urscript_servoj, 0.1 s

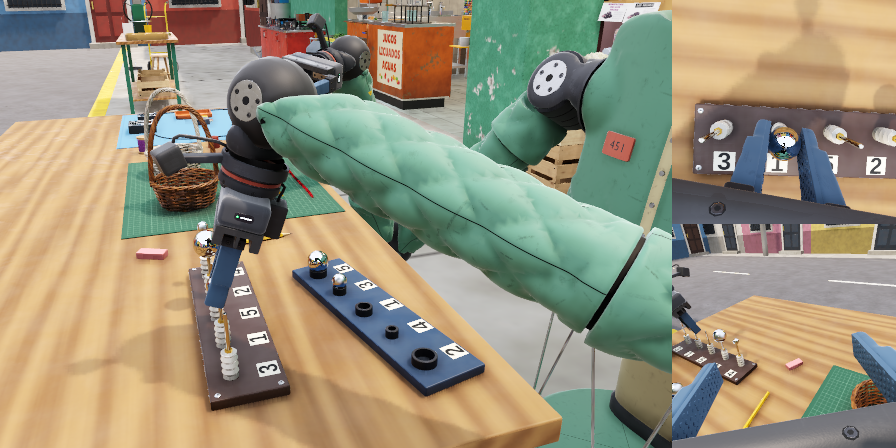R joints 29 29 14 137 -126 80 -5, 673 -341 229, 89 43 -15, 45 -88 16, 110. L joints 82 31 -68 93 -110 93 41, 895 72 82, 33 -10 -94, -29 -96 0, 24. Torso joints 441. Camera 1005 622 373, -39 -84 -37, -91 42 -1
servoj([0.5011, 0.5058, 0.2491, 2.3834, -2.1979, 1.4011, -0.0834]) # right
rq_move(0) # right
servoj([1.4327, 0.5369, -1.1927, 1.6296, -1.9212, 1.6191, 0.7173]) # left
rq_move(200) # left
set_torso([0.441])

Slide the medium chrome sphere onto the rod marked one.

servoj([0.5022, 0.5060, 0.2487, 2.3834, -2.1979, 1.4016, -0.0828]) # right
servoj([1.4309, 0.5372, -1.1942, 1.6307, -1.9224, 1.6182, 0.7180]) # left
rq_move(172) # left
